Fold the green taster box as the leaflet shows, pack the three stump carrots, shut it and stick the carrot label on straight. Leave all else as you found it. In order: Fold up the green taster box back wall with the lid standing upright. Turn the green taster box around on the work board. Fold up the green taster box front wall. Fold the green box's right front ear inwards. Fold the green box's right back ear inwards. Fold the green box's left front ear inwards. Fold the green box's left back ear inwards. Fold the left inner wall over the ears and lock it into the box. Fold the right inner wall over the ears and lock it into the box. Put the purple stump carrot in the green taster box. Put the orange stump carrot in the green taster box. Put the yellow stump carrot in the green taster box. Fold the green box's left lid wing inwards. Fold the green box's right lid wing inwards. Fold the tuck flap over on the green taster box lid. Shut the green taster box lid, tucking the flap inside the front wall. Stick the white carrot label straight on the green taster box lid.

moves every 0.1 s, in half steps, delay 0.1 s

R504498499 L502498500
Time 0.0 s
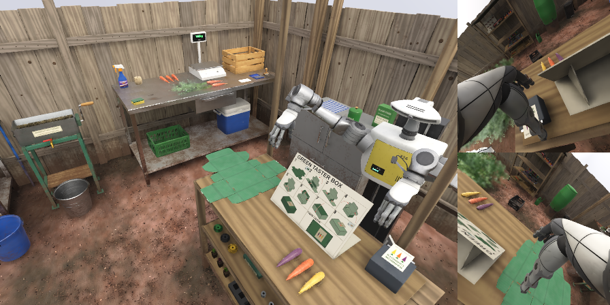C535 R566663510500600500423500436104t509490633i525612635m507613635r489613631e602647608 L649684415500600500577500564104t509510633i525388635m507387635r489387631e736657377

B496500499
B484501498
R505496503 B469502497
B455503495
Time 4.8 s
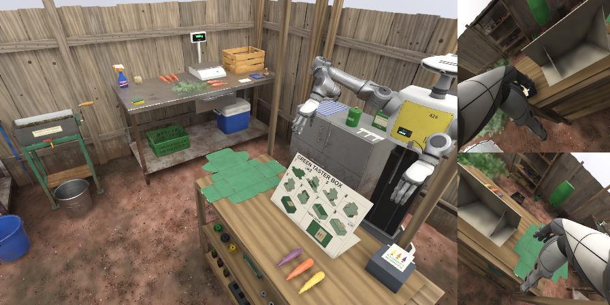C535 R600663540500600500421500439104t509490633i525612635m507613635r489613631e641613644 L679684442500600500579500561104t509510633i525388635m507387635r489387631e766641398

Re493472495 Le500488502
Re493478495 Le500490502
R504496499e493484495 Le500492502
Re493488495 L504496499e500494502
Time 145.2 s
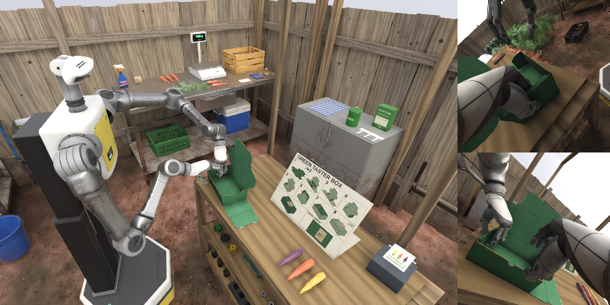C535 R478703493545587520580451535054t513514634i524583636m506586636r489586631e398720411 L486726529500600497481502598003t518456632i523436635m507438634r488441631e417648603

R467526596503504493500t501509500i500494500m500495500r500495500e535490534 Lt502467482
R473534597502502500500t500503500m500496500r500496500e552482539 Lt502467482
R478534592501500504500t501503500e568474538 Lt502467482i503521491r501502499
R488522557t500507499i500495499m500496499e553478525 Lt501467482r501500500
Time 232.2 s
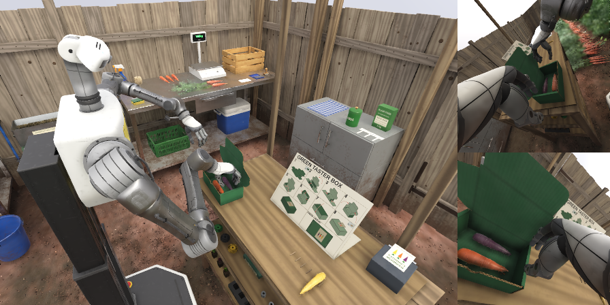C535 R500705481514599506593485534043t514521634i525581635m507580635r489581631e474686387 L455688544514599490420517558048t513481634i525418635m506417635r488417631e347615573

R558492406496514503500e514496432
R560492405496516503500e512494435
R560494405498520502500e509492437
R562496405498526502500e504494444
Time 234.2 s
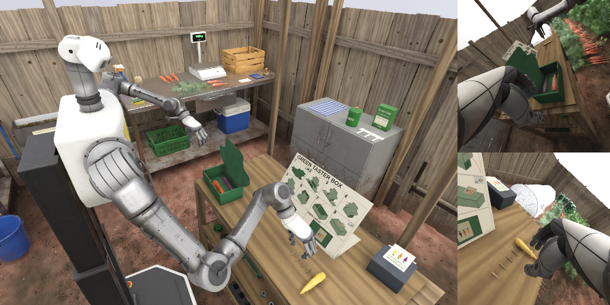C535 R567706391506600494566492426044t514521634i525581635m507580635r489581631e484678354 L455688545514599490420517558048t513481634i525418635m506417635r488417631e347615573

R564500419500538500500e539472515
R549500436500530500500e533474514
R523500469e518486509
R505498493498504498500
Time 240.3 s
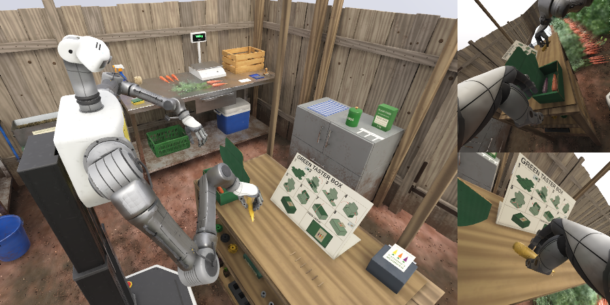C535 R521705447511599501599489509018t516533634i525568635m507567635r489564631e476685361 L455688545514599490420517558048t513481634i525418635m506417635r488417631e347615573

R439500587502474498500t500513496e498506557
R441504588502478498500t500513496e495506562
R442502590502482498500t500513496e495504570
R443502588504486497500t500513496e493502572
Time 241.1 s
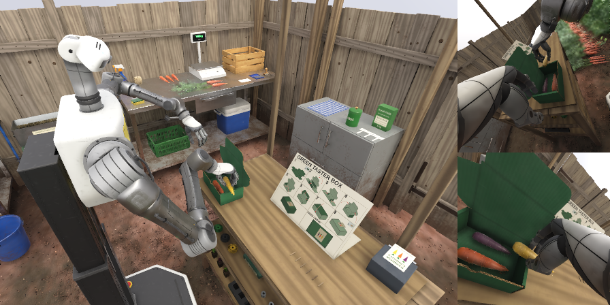C535 R497707486515599504592484536018t516533634i525568635m507567635r489564631e473687388 L455688545514599490420517558048t513481634i525418635m506417635r488417631e347615573

R446502590504486497500t500514496e483488574
R448502583504488497500t500514496e482488568
R467500551502492500500t500514496
Rt500514496
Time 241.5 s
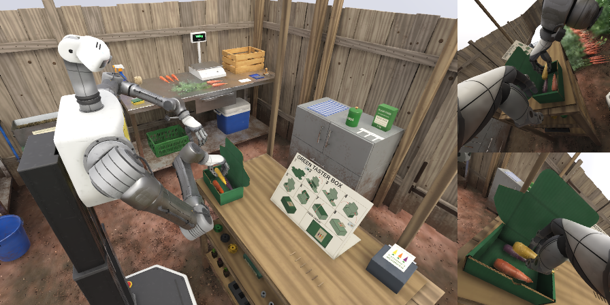C535 R487708505517598507588482544018t516533634i525568635m507567635r489564631e469684404 L455688545514599490420517558048t513481634i525418635m506417635r488417631e347615573

Rt500514496
R501498494502500500500t500514496
Rt500514496
Rt500514496
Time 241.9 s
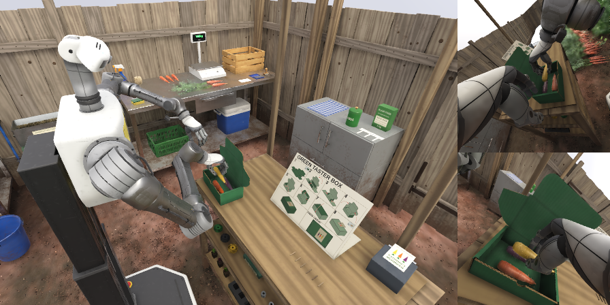C535 R486708506516598508588482545018t516533634i525568635m507567635r489564631e469684405 L455688544514599490420517558048t513481634i525418635m506417635r488417631e347615573

Rt500514496
Rt500514496
R506512497498500502500t500514496
R516538501497500507500t500514496
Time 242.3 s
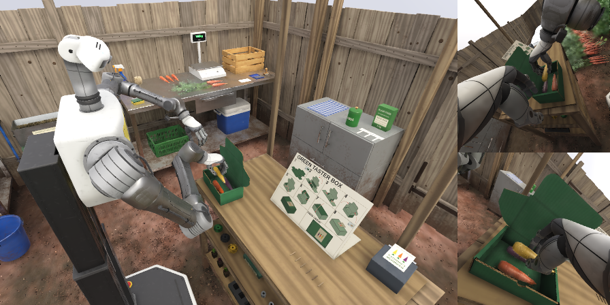C535 R486708506516598508588482545018t516533634i525568635m507567635r489564631e469684405 L455688545514599490420517558048t513481634i525418635m506417635r488417631e347615573

R523556506496500511500t500514496
R524560508496500511500t500513496
R519552505498500509500t500513496e505496505
R510538500t500513496
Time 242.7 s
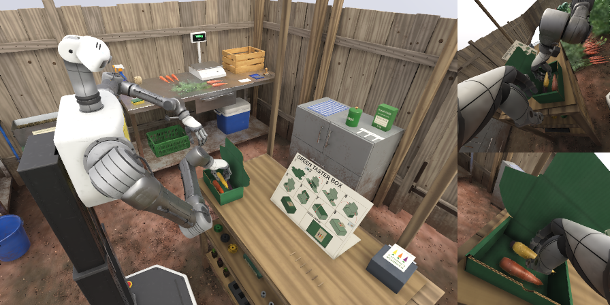C535 R491720508509600504589490545018t516533634i525568635m507567635r489564631e468684406 L455688545514599490420517558048t513481634i525418635m506417635r488417631e347615573

R504526497t500513496
R500520498t500513496
R498518498t500513496
R498518498t500513496
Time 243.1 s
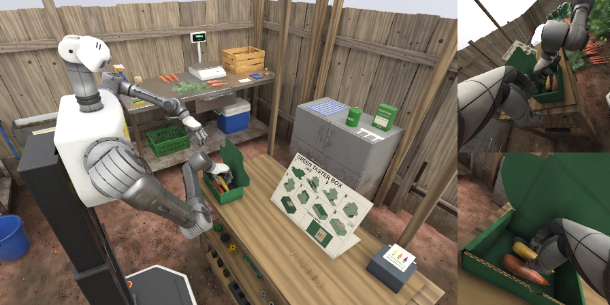C535 R492726508508600504589491545018t516533634i525568635m507567635r489564631e468684405 L455688545514599490420517558048t513481634i525418635m506417635r488417631e347615573

R499516496t500507498i499496499m500498499r500499499
Rt500499501i500499500m500499500r500499500
Rt500498501i500499500m500500499r500501500
Rt500499500i500501500m500501500
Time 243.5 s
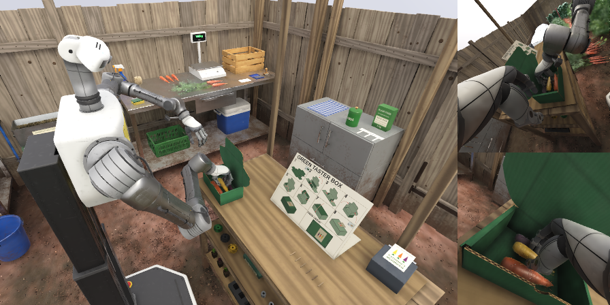C535 R492728508508600504589491545019t516532634i525569636m507567635r489564632e467685405 L455688545514599490420517558048t513481634i525418635m506417635r488417631e347615573

Rt500498500m500501500r500501500
Ri500502499m500502500r500501500
Rt499495500i500506500m500505500r500505500
Ri500506500m500506500r500509500
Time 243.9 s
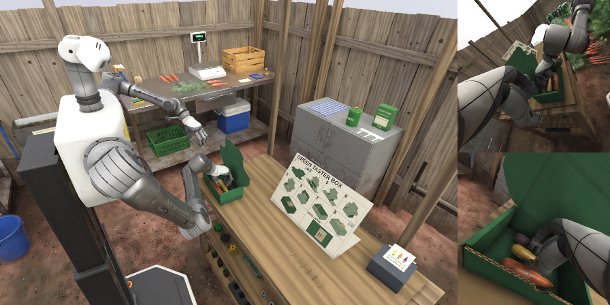C535 R492729508508600504589491545022t515531634i525570635m507569635r489566632e467685405 L455688545514599490420517558048t513481634i525418635m506417635r488417631e347615573

Rt499495500r500509500
Rt500498500i500503500
hold
Rt500501500
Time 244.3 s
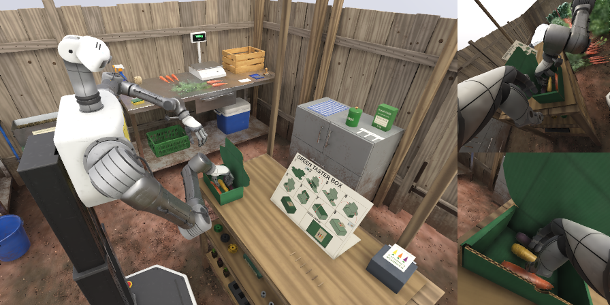C535 R492729508508600504589491545032t515526634i525575635m507574635r489575632e467685405 L455688545514599490420517558048t513481634i525418635m506417635r488417631e347615573

hold
hold
Le497518496
L499498496e490552488
Le484578479
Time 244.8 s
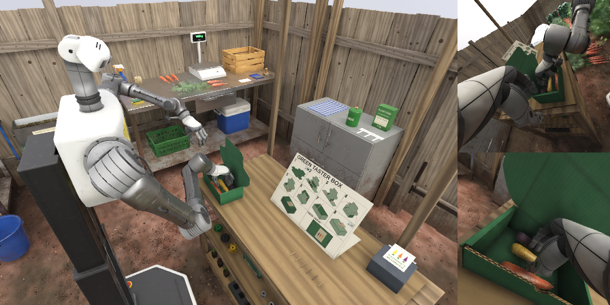C535 R492729508508600504589491545032t515527634i525575635m507574635r489576632e467685405 L455688545514599490420517558048t513481634i525418635m506417635r488417631e347616573

Le484594470
Le489600465
Ri500499500 Le495602460
R500498498 Le504602457
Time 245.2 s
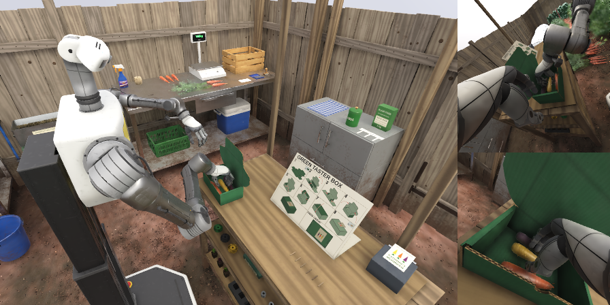C535 R491729508508600504589491545032t515527634i525575635m507574635r489576632e467685405 L455688545514598490420517558048t513481634i525418635m506417635r488417631e343634567

Le511602451
Le520602445
Le525586449
L499498496
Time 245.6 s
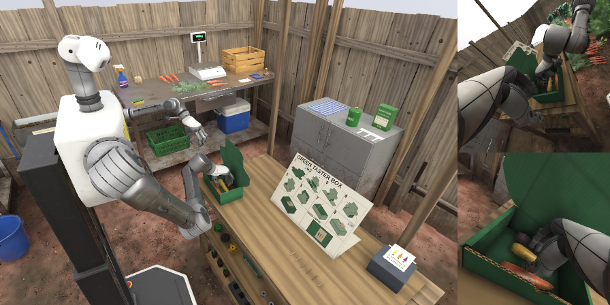C535 R492729508508600504589491545031t515527634i525575635m507574635r489576632e467685405 L455688545514598490420518558048t513481634i525418635m506417635r488417631e344655556

Le511516492
hold
hold
hold
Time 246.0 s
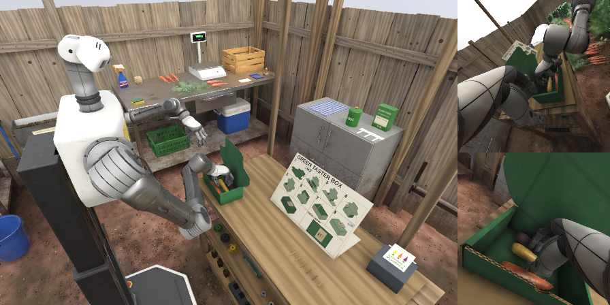C535 R492729508508600504589491545031t515527634i525575635m507574635r489576632e467685405 L455688545514599490420517558048t513481634i525418635m506417635r488417631e346662552

R499468496 L509500506488490502500
R497438496t500498500i500502500m500502500r500501500 L521502514476480504500
R489428494502500498500e513492506 L526504520471478506500
R479432488503500493500e511494502 L524504520473478507500
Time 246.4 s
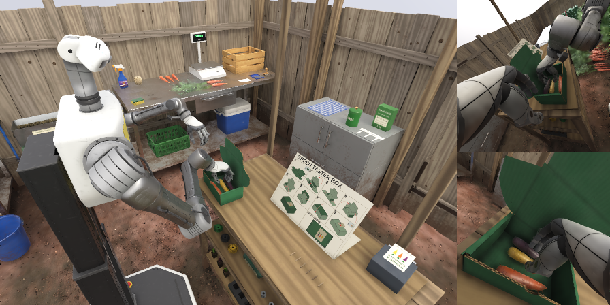C535 R491721508508600505589491545033t515526634i525575635m507575635r489576632e468684405 L458689546513597480415521549048t513481634i525418635m506417635r488417631e348663552

R472432483504500489500t500497500i500503500m500503500r500503500 L524504520473476507500
R470430481506500491500t500498500i500501500m500502500r500502500 L524502518472476505500
R477416486510498498500t500497500i500503500m500503500r500503500 L521504516472476505500
R488402490516498507500e511494504 L522504518472476505500
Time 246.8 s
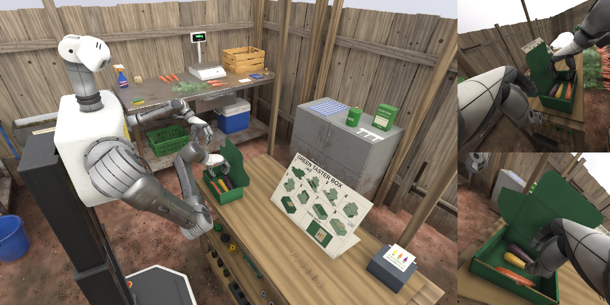C535 R486706505514599509588483545038t514524634i525578635m507578635r489578632e469684404 L464690551513592462408525529048t513481634i525418635m506417635r488417631e353666551

R495394493517498515500e514490510 L524506520472476505500
R497392493517496515500e511488516 L524506518473476507500
R494392491517496515500e508488521 L523506516473476507500
R497394493517498515500e513484524 L522504518472476505500
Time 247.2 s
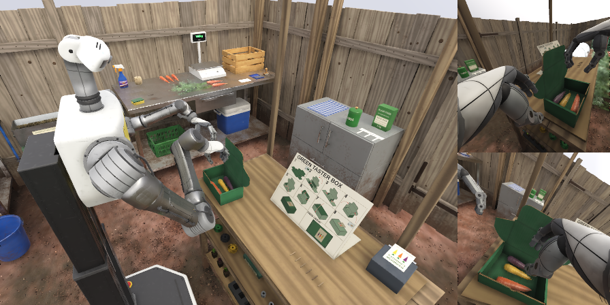C535 R484684504504597522588486545041t514522634i525580635m507580635r489580632e471683406 L469691554517583446403524507048t513481634i525418635m506417635r488417631e357668550

R508404500517496515500e537468524 L522504518472478505500
R523418512515494515500e564452516 L521506516472478505500
R543442523511492516500e582442505 L523506516473476507500
R559464532507492517500e585436496 L524506518473476507500
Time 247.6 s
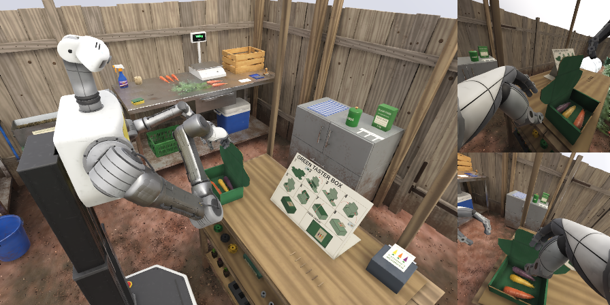C535 R487665507492594533588491547041t514522634i525580635m507580635r489580632e478677410 L474692558523571433403519486048t513481634i525418635m506417635r488417631e361671548

R566476537505490515500e584432490 L523506516472476505500
R564480537507492515500e577430488 L521506516472476505500
R559494532506494511500e561442487 L519506517472476505500
R549506525e544456488 L523506516473478507500
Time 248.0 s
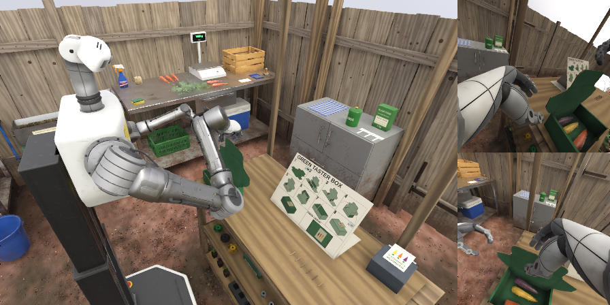C535 R500660515479591535585499552042t514522634i525580635m507580635r489580632e495663408 L480693562533557424406509466048t513481634i525418635m506417635r488417631e364674546

R529510513e523476492 L545508514479482506500
L571512509486486503500
R501502496 L585512486
L581508466
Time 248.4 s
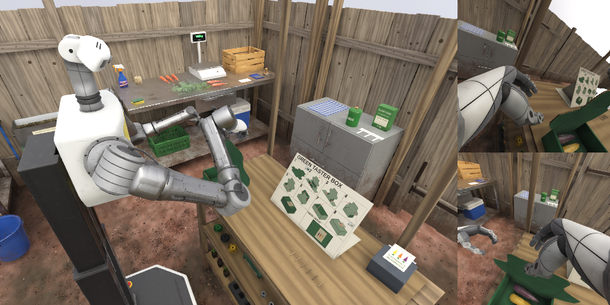C535 R505662518478591536585500553042t514522634i525580635m507580635r489580632e501657406 L492696565540546421411500455048t513481634i525418635m506417635r488417631e372675545

L549502470
R497498496 L515498485
hold
hold
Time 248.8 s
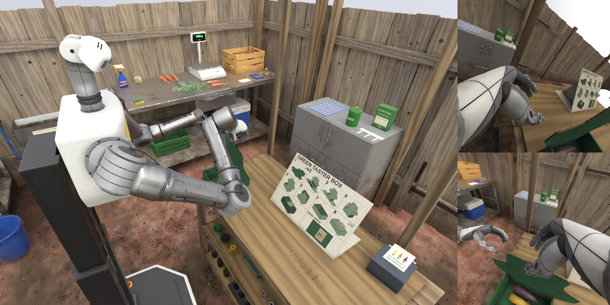C535 R505662518478591536585500553042t514522634i525580635m507580635r489580632e501657406 L501697560540547421411500455047t513481634i525418635m506417635r488417631e381676544

hold
hold
L501498496
L501496496
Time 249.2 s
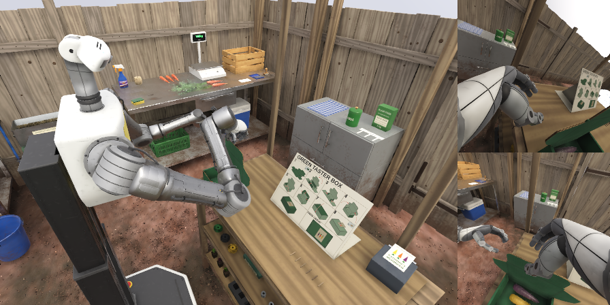C535 R505662518478591536585500553042t514522634i525580635m507580635r489580632e501657406 L500697561540547422411500454047t513481634i525418635m506417635r488417631e381676544

hold
hold
hold
R497518496500500502500t500501500i500499500m500499500r500499500
R495538497
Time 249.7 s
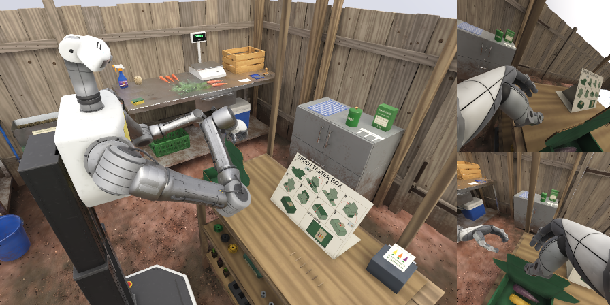C535 R505662518478591536585500553042t514522634i525580635m507580635r489580632e501657406 L501696561541547422411501454047t513481634i525418635m506417635r488417631e381676544

R495548497
R498546498t500502500i500499500m500499500r500497500
R500542498t501505500i500496500m500495500r500494500
R499538496i500492500m500492500
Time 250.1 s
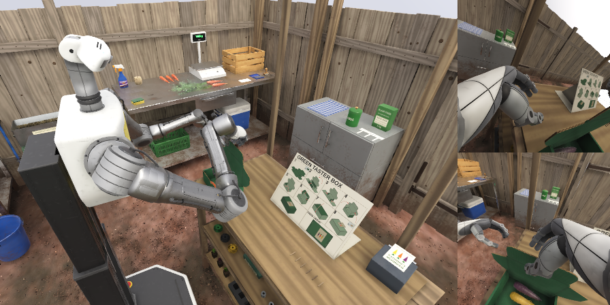C535 R504671518477591536585500553039t514523634i525579635m507579635r489579632e498662404 L501696561540547422411501454047t513481634i525418635m506417635r488417631e381676544

R499536496t501504500m500495500r500494500
R497532496t501504500m500495500r500495500
R497520496t501504500i500496500m500497500
Rt501504500
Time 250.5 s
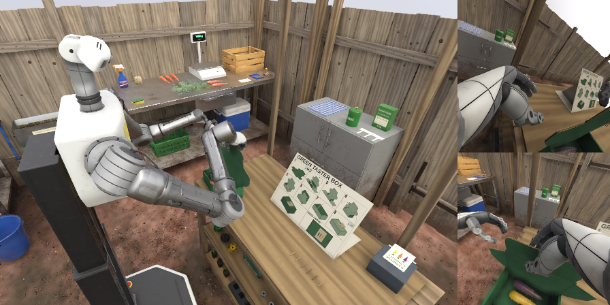C535 R504679518477591536585500553027t515528634i525571635m507572635r489571632e496665402 L501696561540547422411501454047t513481634i525418635m506417635r488417631e381676544

Rt500504499
Rt501514496i499492498m499496499r500495500
Rt500501500i500498500m500497500r500496500
Rt500501501i500496500m500495500r500494499
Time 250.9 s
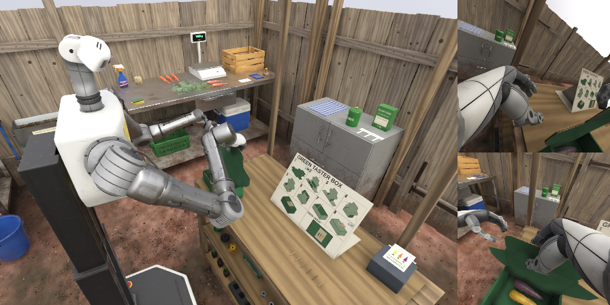C535 R504680518477591536585500553017t516535633i525567635m507569635r489568632e495666402 L501696561540547422411501454047t513481634i525418635m506417635r488417631e381676544

Rt499497502r500494499
Rt500501501i500497500m500495500r500494500
Rt501504500i500496500m500495500r500495500
Rt501504500i500496500m500495500r500495500
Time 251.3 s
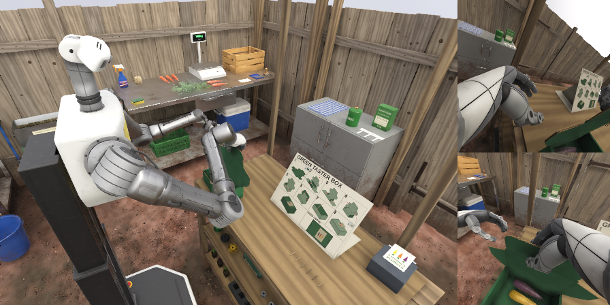C535 R504680518477591536585500553011t516536634i525563635m507564635r489561631e495666402 L501696561540547422411501454047t513481634i525418635m506417635r488417631e381676544

Rt501504500i500496500m500495500r500496500
Rt501504500i500496500m500495500
Rt501504500i500496500m500496500
Rt500502500m500499500r500499500
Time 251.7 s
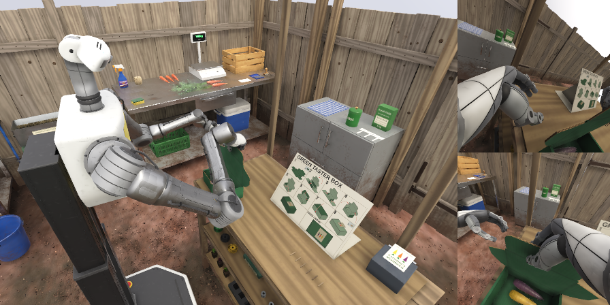C535 R504680518477591536585500553002t517540634i525559635m507557635r489556632e495666402 L501696561540547422411501454047t513481634i525418635m506417635r488417631e381676544

Rt502518493i498492496m499495497r500497500
Rt504533484i497484492m499491495
Rt506541477i496479489m499488493
Rt505538478i496479489r500492496
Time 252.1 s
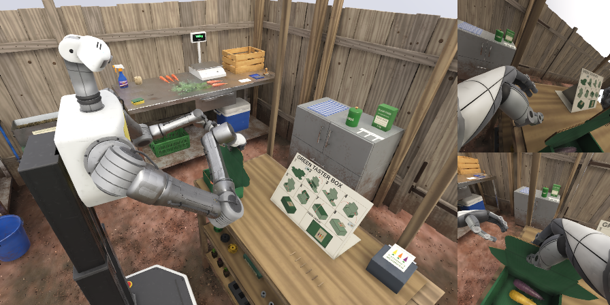C535 R504680518477591536585500553000t517543634i525557635m506556635r489555632e495666402 L501696561540547422411501454047t513481634i525418635m506417635r488417631e381676544

Rt505539478i494478489m499487493r500491496
R499498496t505538478
R499502496t505538478i496477488r501493497
R499504496t505539478
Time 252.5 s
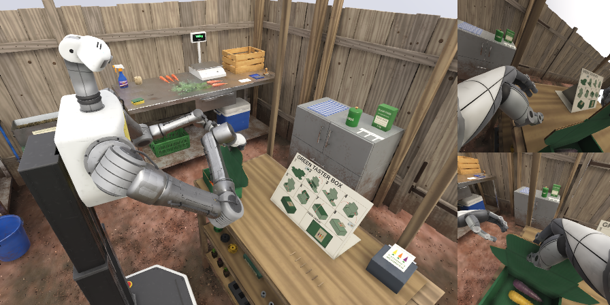C535 R504680518477591536585500553000t517543634i525557635m504555635r488553632e495666402 L501696561540547422411501454047t513481634i525418635m506417635r488417631e381676544

Rt505539478
Rt504538478
R500506498t504538478
Rt504538478
R497504496t504538479
